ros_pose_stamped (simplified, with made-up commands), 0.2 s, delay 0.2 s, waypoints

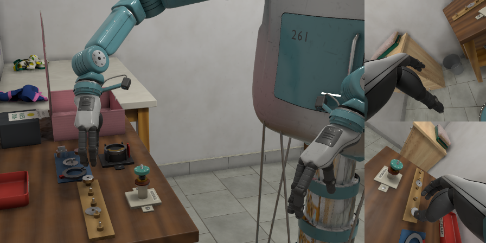R 468 -345 886, 0 -1 -100, 68 74 -1, 43, tips 15 18 124, 24 76 125, 6 76 126. L 280 119 900, 0 0 -100, -100 0 0, 96, tips 15 12 123, 21 -106 124, 4 -106 125. Camera 952 517 1306, -63 -71 -33, -75 66 0
right_pose: {position: {x: 0.4678, y: -0.3450, z: 0.8865}, orientation: {x: 0.364, y: 0.932, z: -0.004, w: 0.003}}
right_gripper: {position: 0.0427}
right_thumb: {thumb_x: 0.0152, thumb_y: 0.0183, thumb_z: 0.1244}
right_index: {index_x: 0.0239, index_y: 0.0758, index_z: 0.1252}
right_middle: {middle_x: 0.0061, middle_y: 0.0761, middle_z: 0.1256}
left_pose: {position: {x: 0.2799, y: 0.1194, z: 0.8996}, orientation: {x: -0.707, y: 0.707, z: 0.000, w: 0.000}}
left_gripper: {position: 0.0960}
left_thumb: {thumb_x: 0.0152, thumb_y: 0.0120, thumb_z: 0.1231}
left_index: {index_x: 0.0212, index_y: -0.1056, index_z: 0.1243}
left_middle: {middle_x: 0.0041, middle_y: -0.1062, middle_z: 0.1253}

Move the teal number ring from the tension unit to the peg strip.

right_pose: {position: {x: 0.4520, y: -0.3176, z: 0.9065}, orientation: {x: 0.516, y: 0.857, z: 0.001, w: -0.002}}
right_gripper: {position: 0.0425}
right_thumb: {thumb_x: 0.0154, thumb_y: 0.0180, thumb_z: 0.1244}
right_index: {index_x: 0.0238, index_y: 0.0762, index_z: 0.1252}
right_middle: {middle_x: 0.0061, middle_y: 0.0762, middle_z: 0.1256}
left_pose: {position: {x: 0.2799, y: 0.1195, z: 0.8996}, orientation: {x: -0.707, y: 0.707, z: 0.000, w: 0.000}}
